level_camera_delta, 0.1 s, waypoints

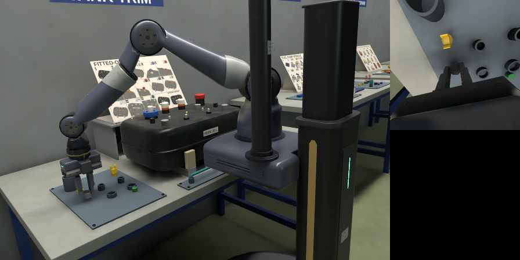R -377 419 882, 0 100 0, 74 0 67, 24. Base. Camera 447, -2 26 96, 100 7 0

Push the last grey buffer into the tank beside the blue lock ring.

R502442505500500500476 B500500500
